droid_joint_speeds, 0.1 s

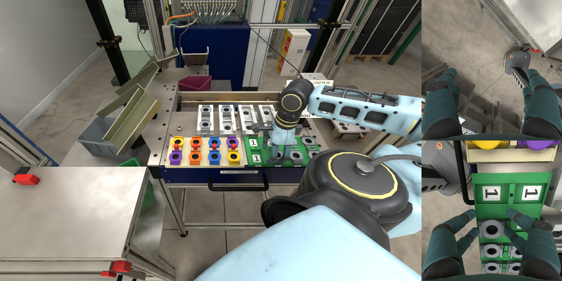R joints 81 124 -92 135 87 -80 53, 243 -450 37, 0 0 -100, 74 -67 0, 49, tips 19 -33 131, 19 32 131, -19 30 131, -19 -30 131. L joints 7 145 2 69 -39 115 -102, 327 464 448, 0 0 -100, 0 -100 0, 112, tips 19 66 131, 19 -66 131, -19 -66 131, -19 66 131. Torso joints 706. Base. Head -42 48. Camera 110 -53 505, 50 -45 -74, -67 -74 0

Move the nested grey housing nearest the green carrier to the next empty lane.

[0.02, 0.01, 0.05, 0.01, 0.04, -0.05, 0.00, 0.51, 0.000, -0.055, 0.000, 0.000, 0.059, 0.002, 0.000, 0.075, 0.008, 0.000, -0.066, 0.005, 0.00, 0.00, 0.00, 0.00, 0.00, 0.00, 0.00, 0.00, 0.000, 0.000, 0.000, 0.000, 0.000, 0.000, 0.000, 0.000, 0.000, 0.000, 0.000, 0.000, 0.001, 0.000, 0.000, 0.00, 0.00, 0.00]
